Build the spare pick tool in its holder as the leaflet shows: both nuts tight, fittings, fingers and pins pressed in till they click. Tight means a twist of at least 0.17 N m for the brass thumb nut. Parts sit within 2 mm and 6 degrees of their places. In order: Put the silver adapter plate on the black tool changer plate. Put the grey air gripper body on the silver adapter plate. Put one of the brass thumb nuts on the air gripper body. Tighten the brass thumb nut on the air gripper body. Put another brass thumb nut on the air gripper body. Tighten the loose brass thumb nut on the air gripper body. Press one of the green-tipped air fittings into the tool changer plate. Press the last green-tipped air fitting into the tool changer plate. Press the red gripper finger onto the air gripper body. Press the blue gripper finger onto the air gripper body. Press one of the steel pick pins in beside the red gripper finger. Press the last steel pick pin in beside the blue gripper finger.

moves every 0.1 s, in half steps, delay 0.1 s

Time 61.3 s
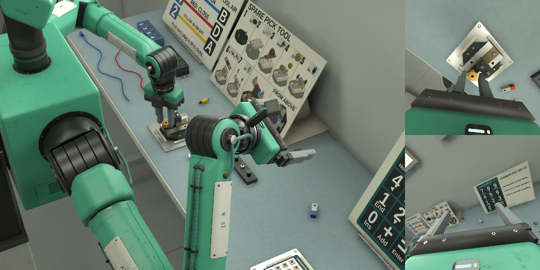C540 R541693485571540557547533418110e490748403 L468801623500600500591500458028e400736687

hold
hold
hold
L497498499500500500472
hold
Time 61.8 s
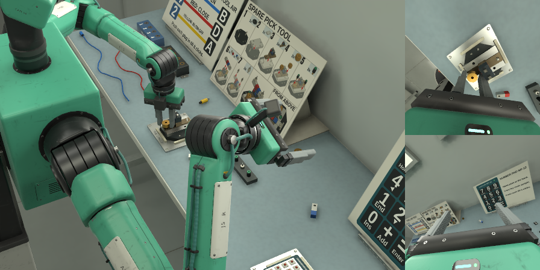C540 R541693485571540557547533418110e490748403 L468802623500600500595500468027e400737686

hold
hold
L497500499500526500500
L497500499500572500500
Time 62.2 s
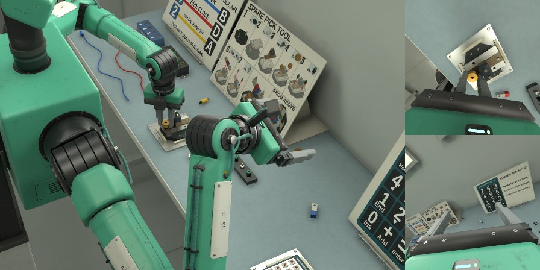C540 R541693485571540557547533418110e490748403 L468802623500600500592500462023e400737686

L497500499500604500500
L497500499500614500500e509478504
L497500499498614501500
L497500499498614501500
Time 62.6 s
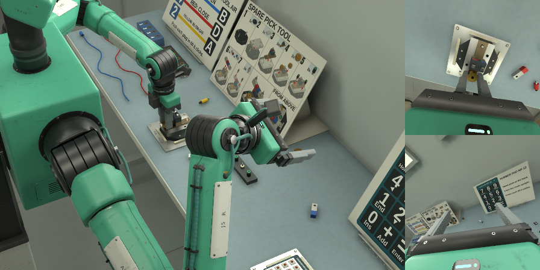C540 R541693485571540557547533418110e490748403 L468802623500600500536500407023e401733687

L497500499500616500500
L497500499500616500500
L497500499500616500500e510482501
L497500499500614500500
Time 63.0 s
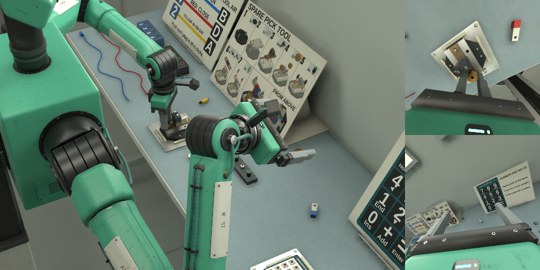C540 R541693485571540557547533418110e490748403 L468802623500600500463500407023e402731687

L497500499500616500500
L497500499500616500500e507482503
L498500501500616500500
L498500501500616500500
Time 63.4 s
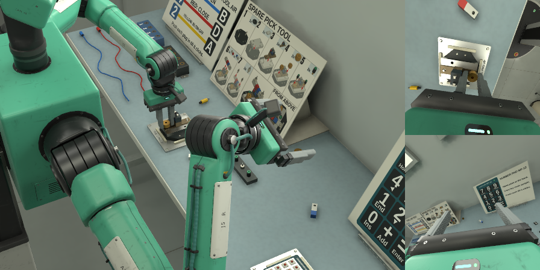C540 R541693485571540557547533418110e490748403 L468802623501600500403501478023e404726688

L498500501500614500500e510478501
L498500501500614500500
L498500501501614502500
L498500501501616502500
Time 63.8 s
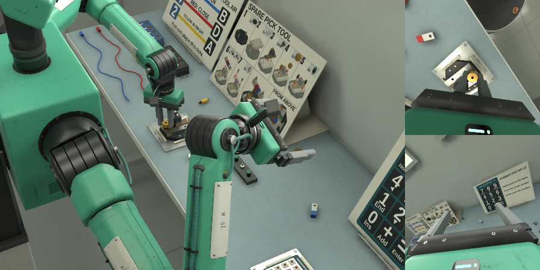C540 R541693485571540557547533418110e490748403 L468802623500600500419500559023e405722688

L500500500500616500500
L500500500500616500500e510478501
L499500498500616500500
L499500498500614500500
